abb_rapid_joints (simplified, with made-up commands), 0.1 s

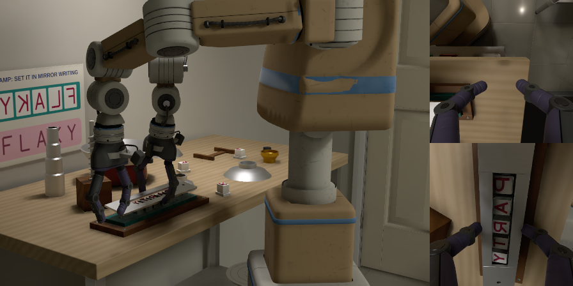R joints 88 -9 -118 83 -69 -7 41, 364 -66 835, 13 -10 -99, -77 61 -17, 54, tips 0 -35 146, 0 36 146. L joints 90 12 -112 72 -69 6 26, 442 173 867, 0 0 -100, 58 81 0, 41, tips 0 29 146, 0 -28 146. Torso joints 543. Base. Camera 310 1441 1280, -6 -98 -21, -100 6 1
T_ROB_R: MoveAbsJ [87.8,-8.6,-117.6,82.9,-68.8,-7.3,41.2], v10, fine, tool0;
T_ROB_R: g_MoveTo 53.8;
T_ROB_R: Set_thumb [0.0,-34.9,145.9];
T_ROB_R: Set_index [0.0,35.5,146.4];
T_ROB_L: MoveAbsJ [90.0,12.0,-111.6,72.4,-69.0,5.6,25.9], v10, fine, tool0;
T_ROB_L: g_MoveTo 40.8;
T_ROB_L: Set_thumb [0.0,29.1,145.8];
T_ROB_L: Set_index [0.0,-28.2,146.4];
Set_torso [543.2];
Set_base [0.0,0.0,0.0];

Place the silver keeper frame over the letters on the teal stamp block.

T_ROB_R: MoveAbsJ [87.8,-8.3,-117.7,82.8,-68.6,-7.2,40.8], v20, fine, tool0;
T_ROB_R: g_MoveTo 39.4;
T_ROB_R: Set_thumb [0.0,-16.1,141.8];
T_ROB_R: Set_index [0.0,7.2,139.3];
T_ROB_L: g_MoveTo 40.9;
T_ROB_L: Set_thumb [0.0,29.0,146.2];
T_ROB_L: Set_index [0.0,-28.5,146.7];
Set_base [0.1,0.1,0.0];
